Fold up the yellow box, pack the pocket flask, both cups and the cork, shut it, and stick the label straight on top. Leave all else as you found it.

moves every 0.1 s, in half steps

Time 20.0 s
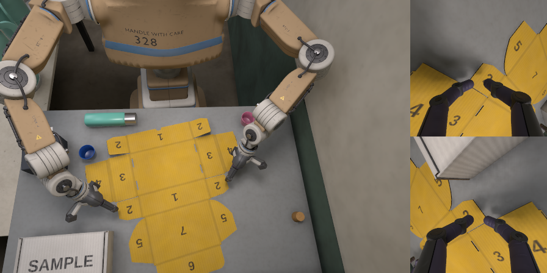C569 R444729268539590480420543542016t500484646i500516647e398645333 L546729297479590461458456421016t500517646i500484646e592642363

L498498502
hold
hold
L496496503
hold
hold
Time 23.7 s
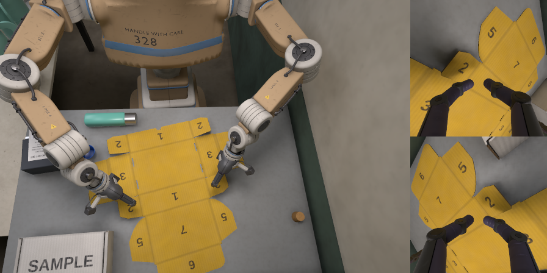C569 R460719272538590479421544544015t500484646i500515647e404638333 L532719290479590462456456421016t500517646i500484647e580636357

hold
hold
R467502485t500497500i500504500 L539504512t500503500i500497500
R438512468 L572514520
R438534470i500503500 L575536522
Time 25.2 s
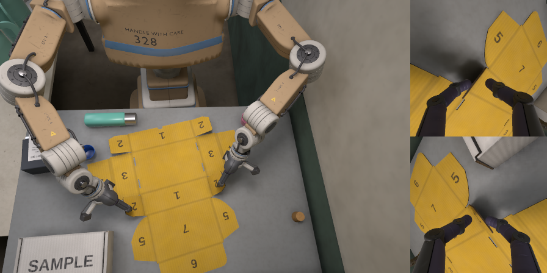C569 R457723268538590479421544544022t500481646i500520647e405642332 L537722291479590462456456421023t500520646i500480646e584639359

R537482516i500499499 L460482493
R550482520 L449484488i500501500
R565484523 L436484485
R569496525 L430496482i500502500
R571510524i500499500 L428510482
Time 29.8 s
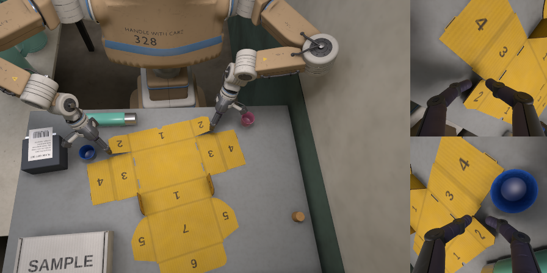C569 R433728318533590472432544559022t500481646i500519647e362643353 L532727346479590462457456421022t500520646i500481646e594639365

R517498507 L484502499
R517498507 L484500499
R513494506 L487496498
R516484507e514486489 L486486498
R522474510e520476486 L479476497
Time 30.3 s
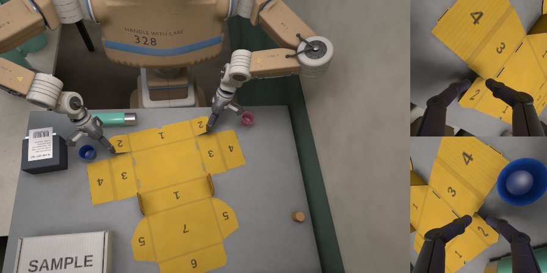C569 R437727319533590472432544559022t500481646i500520646e365641350 L528727345479590462457456421023t500520646i500480647e589638362

R529470513 L475474496
R533470513 L470474493i500501500
R535476512i500499500 L466476494
R539482516 L460480493i500502500
R552484519 L449484487
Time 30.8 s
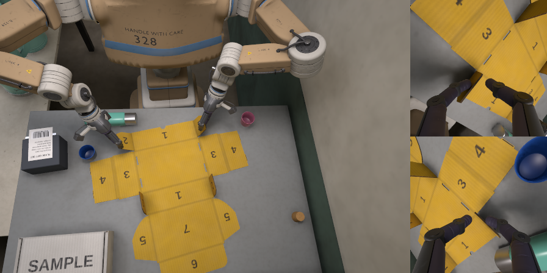C569 R445721322533590472432544559022t500481646i500519647e373636345 L520721343479590462457456421023t500520646i500480647e580632358

R567484521 L436486483
R571496524 L432496481e428498480
R571508524 L432508483e432508481
R565526521i500499500 L438526484i500502499e438528482
R558542520 L443542486e449540485
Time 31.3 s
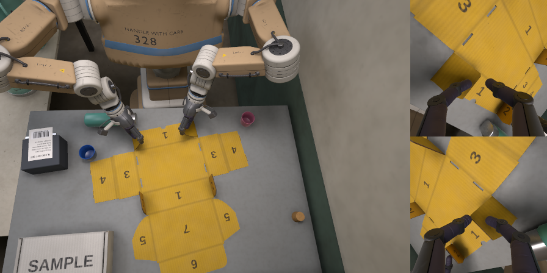C569 R463722328533590472432543559022t500480647i500519647e393634336 L503723338480590462457457421022t500520646i500481647e561633353

R544556517t500501499 L456554489
R530558511 L470558493
R517538507 L486538498
hold
Ri500505502 Li500493504
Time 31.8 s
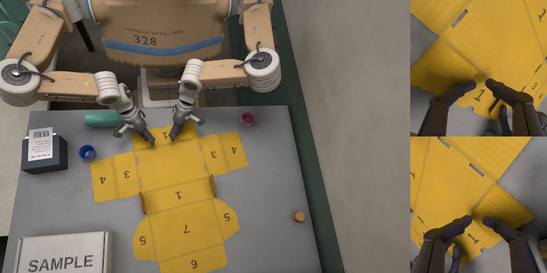C569 R470733330533590472432543559016t500481646i500514644e403643332 L496733336480590462457457421014t500520646i500489643e554641351

Ri500507503 L500504500i500490505
Ri500508503 Li500489505
Ri500509504 Li500487506
R500496502i500510504 L504500501i500485506
R490472500500502500500i500511504 L521476506i500484506
R480444499i500512504e479448510 L545448513498502500500i500483506
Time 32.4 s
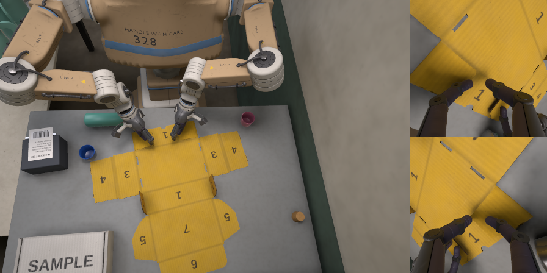C569 R469730329533590472432543559023t500481646i500521648e402642333 L498730336479590462457457421024t500519646i500479648e556640351

R476426500498504500500 L556426519498504500500i500487503
R476422500 L556420521500504500500i500494501
R469416497500502500500i500497499 L551416515i500503498
R467418487500498502500t500499500i500495498 L544420507502504498500t500501500i500507497
R484450456496482513500i500495498 L540450473502516487500i500508497
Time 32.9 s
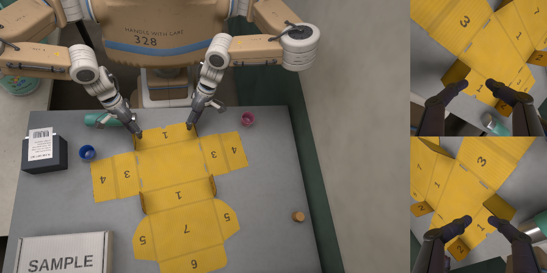C569 R461710327532590471431544558025t500481646i500522648e391625339 L511710339479590463453457423027t500520646i500476648e572624358

R505490424494462523500i500497499 L535486435502530477500e526492512
R518510406495452527500 L536508413503536473500
R518510404493452528500e556498486 L534510413506538475500
R516508406493450528500 L534508415506540475500i500501500
R518508407494448525500 L534508417506540475500
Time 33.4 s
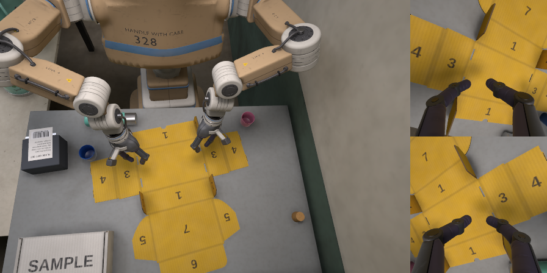C569 R465712302520596478405525521024t500480646i500521647e402625336 L521713316489596473422475443024t500520646i500479647e573624358

R517510410496448525500 L532508417506540475500
R516512406496448525500 L534510413506542477500
R515512408498450523500 L532510415506540479500
R516510414499452520500 L531508422507536481500
R512500443496468515500 L519502448504524487500
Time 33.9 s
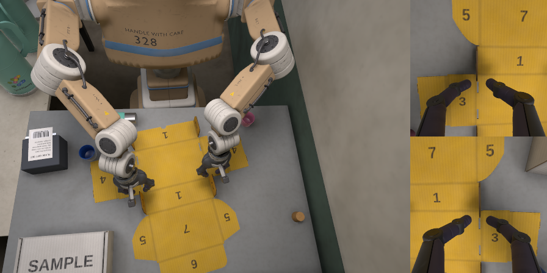C569 R468716280509599486402506480024t500480646i500520647e430631336 L528716296499598482405494470024t500520646i500480647e556628354

R508494478495486507500
L500494500498502498500
hold
hold
hold
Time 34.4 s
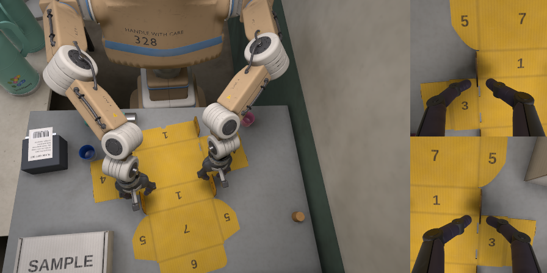C569 R469715277507598484404503474024t500480646i500520647e436633337 L529716293501598482403496475024t500520646i500480647e553629353

L501498504
R497498507
R495498509
hold
hold
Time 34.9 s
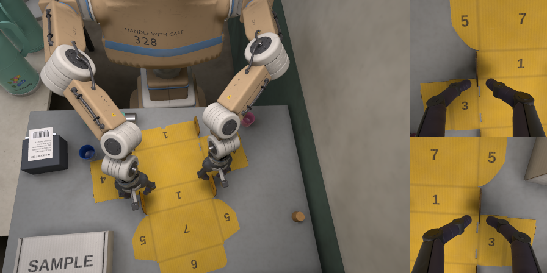C569 R469716277507598484404503474024t500480646i500520647e435633336 L529716293501598482403496475024t500520646i500480647e553629353

R497520505i500499500 L501520504t500499500i500501500
R497540505 L503540504
R497550505 L501550504
R499546504i500499500e509544494 L499546504
R499528504e510538498 L499528504
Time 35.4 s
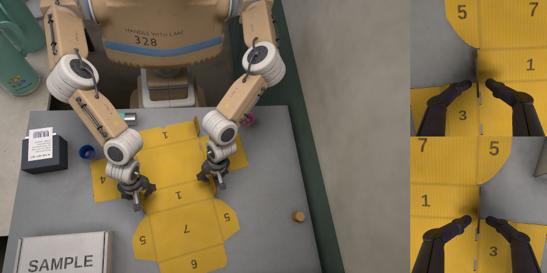C569 R468726277507599485404503474023t500480646i500519647e435639335 L529726293501598483403496475022t500520646i500481647e553635352

hold
hold
Rt500504501i500494500 Lt500495500i500505500
hold
Rt500505500i500494500 Lt500495500i500505500
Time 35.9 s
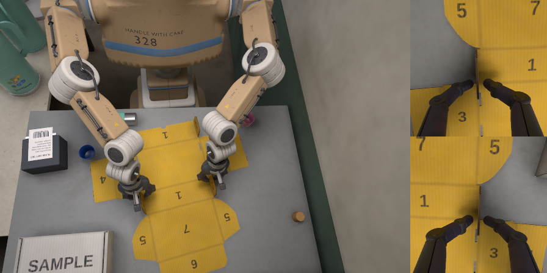C569 R468727277507598484404503474015t500483647i500515647e435641335 L529727293501598482403496475014t500515646i500484647e553636352

Rt500506500i500494500 Lt500495500i500505500
Rt500506500i500494500 Lt500495500i500505500
Rt500505500i500494500 Lt500495500i500505500
Rt500506500i500494500 Lt500495500i500505500
Rt500506500i500495500 Lt500495500i500505500
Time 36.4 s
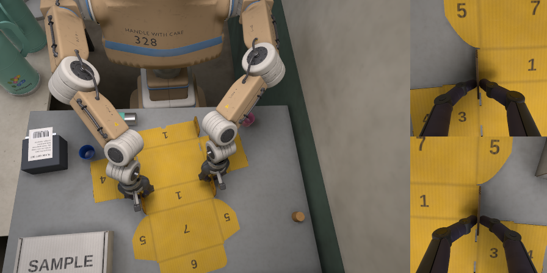C569 R468727277507598484404503474001t500490646i500508647e435641335 L529727293501598482403496475002t500509646i500490647e553636352

Rt500506497i500490495 Lt500496500i500506500
R497498505t500517490i500472483 L503498504t500489494i500517491
R495500505t500527481i500459468 Lt500478486i500533478
R495506505t500530479i500457465 L503506504t500469478i500543464
R495512507498500498500t500530480i500457465e497522496 L501512506498500498500t500470479i500542466
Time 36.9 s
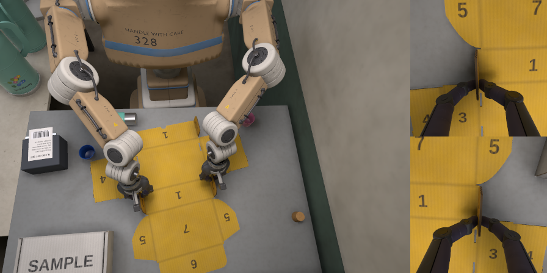C569 R468727277507598484404503474000t500494645i500506646e434641335 L530727293501598482403496475000t500505645i500493646e553636352

R494512513489500498500e463510486 L500510512489500496500i500542466
R493510519481500495500 L495510519481502493500i500542467
R496508525477500494500t500528481i500457466 L492508524476502492500
R495508529472500493500 L490508526474500492500
R495510529473500495500 L489510528474498490500
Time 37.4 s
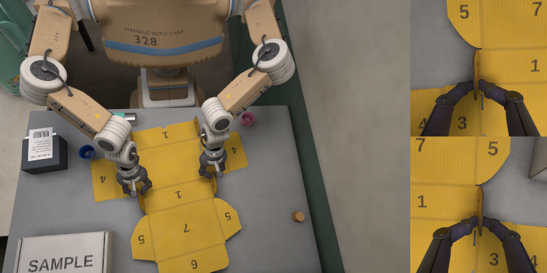C569 R467727280512592463404502474000t500494644i500506646e419639332 L529727296508592462403498475000t500505644i500493646e559633352

R496512533475502498500 L487512531478498488500
R496516537482504503500 L486514535488498488500
R493520544493504509500 L485520541498496488500
R494530546500504510500 L481530544505496491500
R495540543501504508500 L481540540505496495500
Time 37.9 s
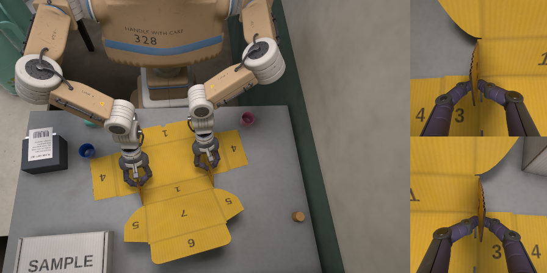C569 R466729289507587452403495477000t500495644i500507646e416639332 L526729304518588455404505472000t500504643i500492646e552634352

R498546535 L485546531504498497500
R500546524t500522487i500464476 L489544520
R502534514t500508496i500486494 L492532512
Rt500499500i500501500
Rt500496500i500502500
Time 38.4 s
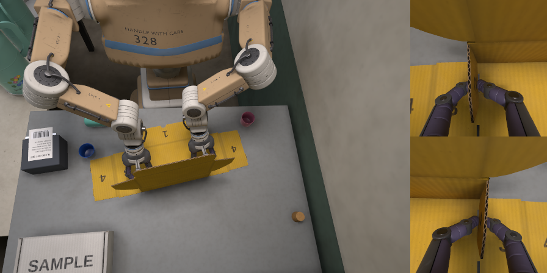C569 R466736293505588452403494478000t500493644i500509647e418643332 L524736308520588456405507471000t500503643i500491646e548639351

Rt500495500i500504500
R498502502t500490501i500508500
Rt500488502i500509500
Rt500487503i500510501
R499496506t500488504i500508501 Lt500473482i500544465
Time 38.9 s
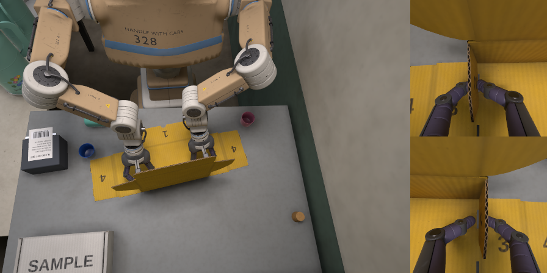C569 R465736293505588453403494478015t500485644i500517646e418643332 L524736308520588456405507471000t500503643i500491646e548639351

R496466521502498500500t500491503i500504500
R488432539504498499500t500498501i500496499
R481414552506498497500i500496499
R478418563510498496500t500502500i500499500
R476438573511498496500t500499500i500503501
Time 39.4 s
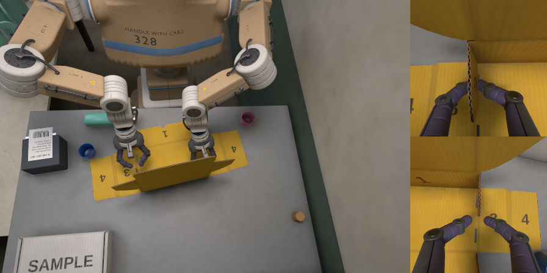C569 R462719305509590457403498476019t500481646i500517646e410631334 L524736308520588456405507471000t500503643i500491646e548639351

R474454586511496496500
R472470594511496496500
R473482592511498496500e471474511
R484490560508498499500
hold
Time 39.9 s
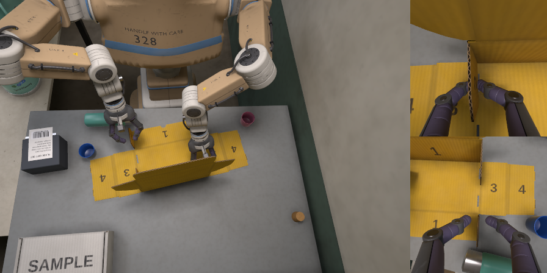C569 R456714324513592464404503473023t500479646i500519647e403624337 L524735308520587456405507471000t500503643i500491646e548639351

hold
hold
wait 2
R502498502
R504498501
hold
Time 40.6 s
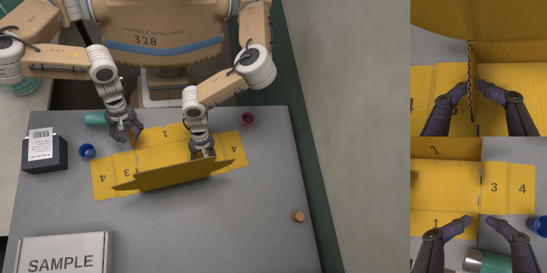C569 R456714324513593465404503473023t500479646i500519647e403624337 L524736308520588456405507471000t500503643i500491646e548639351

hold
hold
R499518508t500501500
R500538512
R500550512500502500500
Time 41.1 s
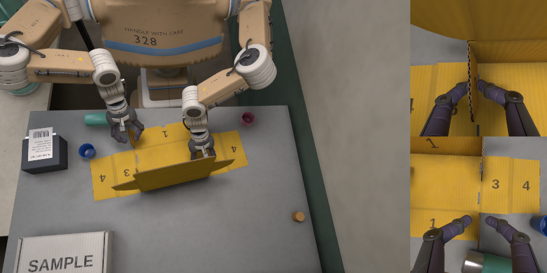C569 R456719325513593465404503473023t500480646i500519647e404627335 L524736308520588456405507471000t500503643i500491646e548639351

R501546506
R500528502
hold
hold
Rt500504500i500495500
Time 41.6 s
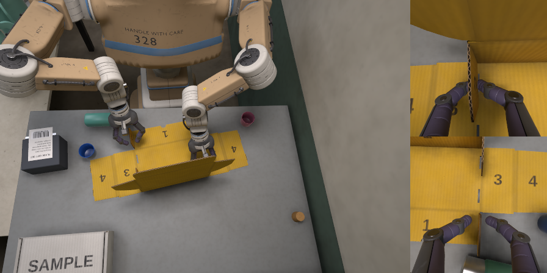C569 R456725326512593465404503474022t500480646i500519647e406632334 L524736308520588456405507471000t500503643i500491646e548639351

hold
Rt500504500i500495500
Rt500504500i500495500
Rt500504500i500495500
Rt500504500i500495500
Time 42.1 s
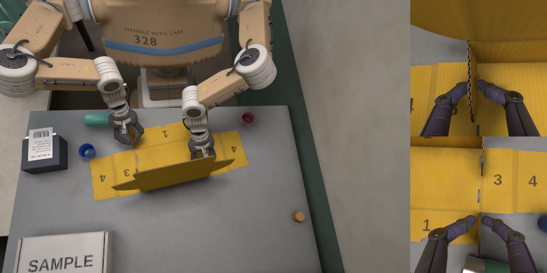C569 R456725326512593465404503474008t500487646i500512647e406632334 L524736308520588456405507471000t500503643i500491646e548639351

Rt500504500i500494500
Rt500504500i500494500
Rt500504500i500494499
Rt500502500i500499499
Rt500511494i500482490
Rt500522486i500466477
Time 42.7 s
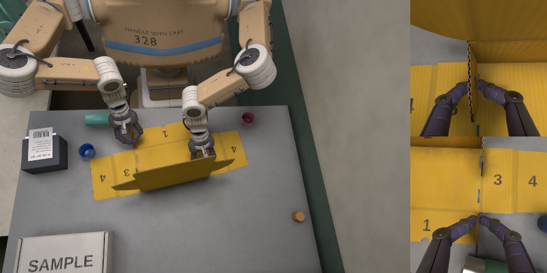C569 R456725326512593465404503474000t500492646i500507647e406632334 L524736308520588456405507471000t500503643i500491646e548639351

Rt500530479i500456465
R498498502i500458466
R496500503t500528481
R498506502i500458467
R500510500502500500500
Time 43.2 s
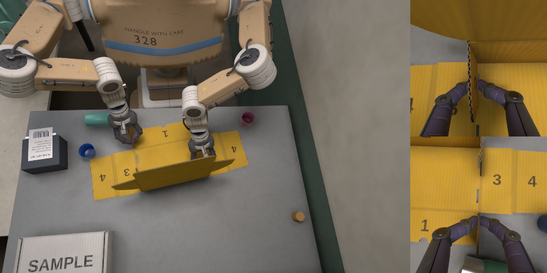C569 R456725326512593465404503474000t500494644i500506646e405633334 L524736308520588456405507471000t500503643i500491646e548639351

R503508493513500504500
R505508485523500506500
R508506478528500509500
R508508474530500509500
R511510472526500512500
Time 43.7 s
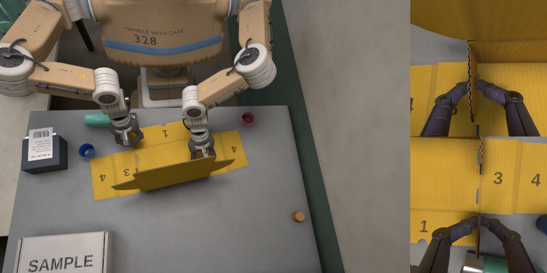C569 R456725322507598482403502475000t500494644i500506645e404633334 L524736308520587456405507471000t500503643i500491646e548639351

R513512469516500511500
R514518465500502510500
R516526463487502508500 Lt500474483i500545465
R515532467483502505500
R515536471482500501500
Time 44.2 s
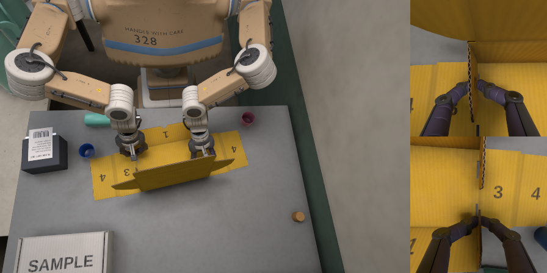C569 R460729313498599483403494476000t500494644i500506645e415635333 L524736308519588456405507471000t500503643i500491646e548639351

R512540478481500497500
R513540483481500495500 L500504500
R511524484487504496500 L503502491502504502500
R513506480496506499500 L506498477502508502500
R514500473498510498500 L510498462500510502500
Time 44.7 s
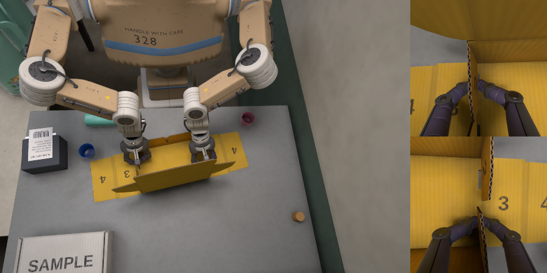C569 R462735308499596473403493478000t500494644i500506646e418640332 L524735307519588456404507473000t500503643i500491646e549638351

R515500471498510498500 L510502454500512502500
R515500471498510498500 L508502452500512502500e514516498
R516502473498510500500 L508502454498512502500e520524497
R511506484 L507508470490510502500e524526500
R505510493 L504512489480508503500
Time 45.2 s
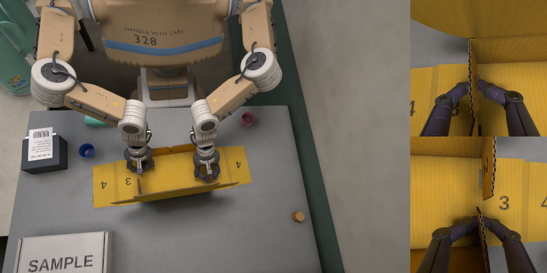C569 R465735301496596472401492487000t500494644i500506646e424641333 L527735294514586452402506482000t500504643i500491646e553642351

R502508500500502498500 L500514500474506504500
L498512500472506505500e532530498
L500512502474504502500e526532498
L501512504478502500500e510532500
L498512502477502498500t500472481i500544466e504534499
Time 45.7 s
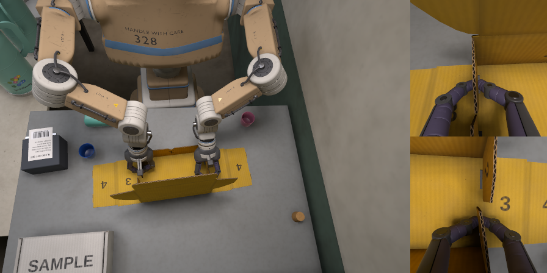C569 R465736301497596473401493487000t500494643i500506646e424642333 L527736293511573432401501485000t500504644i500492646e559647351

L498510502479502497500e506538501
Rt500526483i500457465 L499510504486500500500e506530501
Le504518501
hold
L498508502500502500500
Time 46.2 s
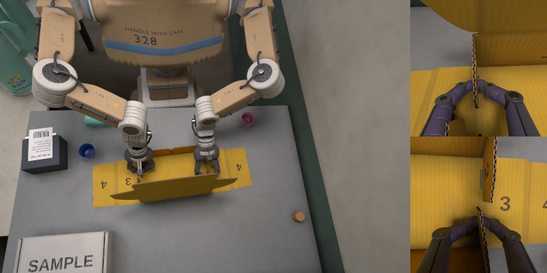C569 R465736301497596473401493487000t500494643i500506646e424642333 L527736293512565425401500485000t500504644i500491646e560652351

hold
hold
L498508502496502501500
Rt500520488i500465476 L498510502492502499500
Rt500507497i500487494
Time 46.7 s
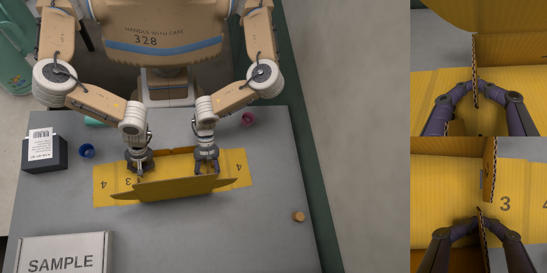C569 R465736301497596473401493487000t500494644i500506646e424642333 L527736293512564424401501485000t500504644i500491646e559652351

Rt500499500i500501500
Rt500497500i500503500
Rt500495500i500504500
Rt500490502i500508501
Rt500488503i500510501
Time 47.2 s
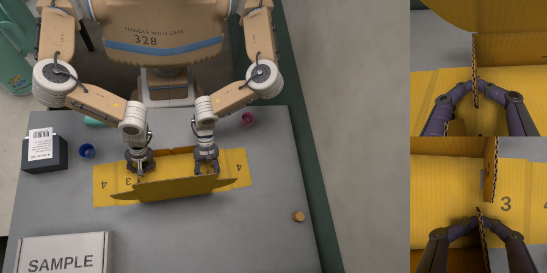C569 R466736301497596472401493487001t500491642i500509645e424642333 L527736293512564424401501485000t500504644i500491646e559652351

Rt500486504i500511502
R499496504500502498500t500485504i500511502
R496460513500514486500t500485505
R490422522500528476500t500498502i500496499
R473402519503536469500t500516495i500479492e410442507
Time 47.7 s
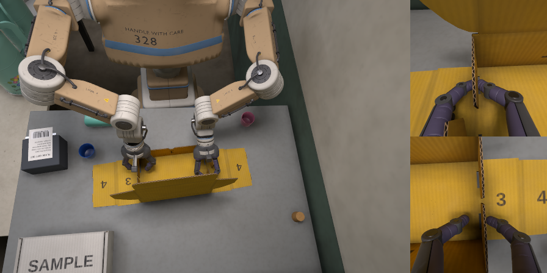C569 R465728303503596472400502497027t500476647i500520647e416638332 L527736293512564424401501485000t500504644i500491646e559652351

R457410509504538467500t500529487i500464481e395452514
R434446483506538466500t500504499i500497500e381488518
R416486460509536468500t500491504i500514506
R406510449511534468500t500492504
R403514446511534468500
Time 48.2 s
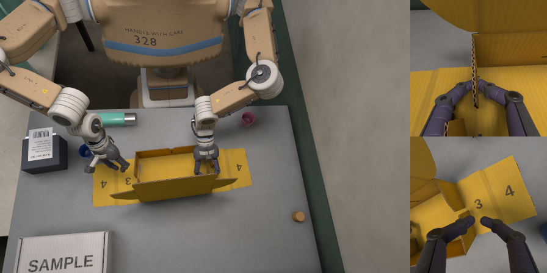C569 R447718297522594474410530531011t500485645i500513645e385636338 L527736293512564424401501485000t500504644i500491646e559653351

R406516447511534470500
R410520449511532472500i500501501
R419538455507522481500
R437552466503510491500
R462538482
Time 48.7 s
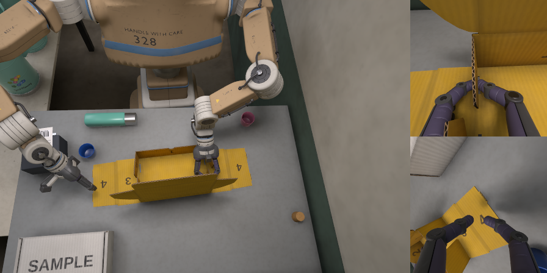C569 R425727284536590475427544553016t500484646i500516647e370646345 L527736293512564424401501485000t500504644i500491646e559653351

hold
R500498502
hold
hold
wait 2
R504496499
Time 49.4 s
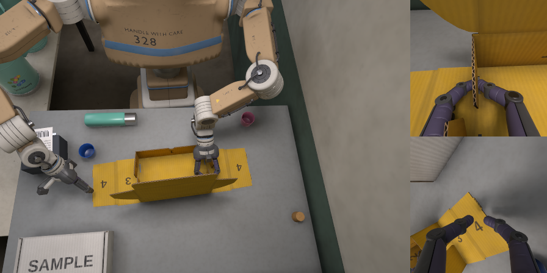C569 R423729283536590474428544553016t500484646i500516647e370647346 L527736293512564424401501485000t500504644i500491646e559653351

hold
R502496502
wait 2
R503516504
R503534506500502500500
R503534506
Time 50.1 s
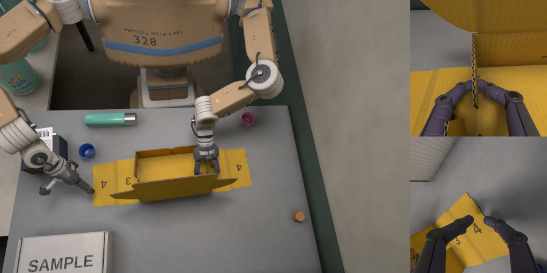C569 R423731283536590474428544553016t500484646i500516647e371649345 L527736293512564424401501485000t500504644i500491646e559653351

R505522505
R511512504
R517502503
R518498501
R516496501i500503501
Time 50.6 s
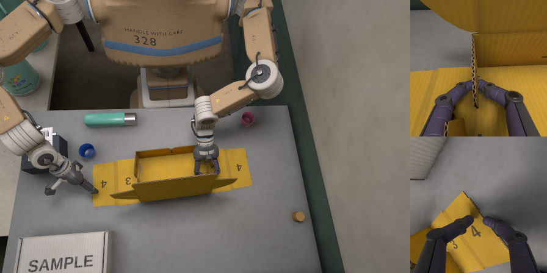C569 R425735284535590474428544554015t500484646i500515646e372651344 L527736293512564424401501485000t500504644i500491646e559653351

R514492502i500502501
R513486504
R513480504
R513476502i500496499
R517466505i500493499
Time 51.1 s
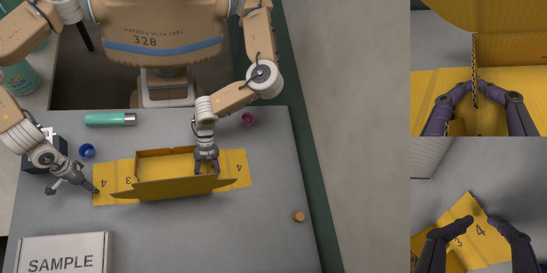C569 R426732283535590474428544554023t500484646i500523648e372649344 L527736293512564424401501485000t500504644i500491646e559653351

R521458506i500491498 L501508504496500503500
R530454507i500489498e509472492
R538456510i500487497e513474492
R545460513i500485496 L498508502496502501500
R543468515i500484496
